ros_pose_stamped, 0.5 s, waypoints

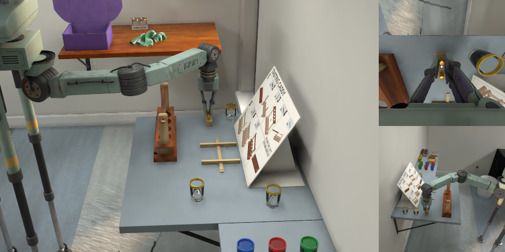R 851 137 58, 0 0 -100, 100 -1 0, 12. Base. Camera 746 -1567 942, 1 87 -49, 100 -3 -2
pose: {position: {x: 0.8508, y: 0.1367, z: 0.0581}, orientation: {x: 0.709, y: 0.705, z: -0.001, w: 0.000}}
gripper: {position: 0.0122}
base: {forward: 0.0000, left: 0.0000, turn_left: 0.000}

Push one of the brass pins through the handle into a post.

pose: {position: {x: 0.8508, y: 0.1367, z: 0.0591}, orientation: {x: 0.709, y: 0.705, z: -0.001, w: 0.000}}
gripper: {position: 0.0061}
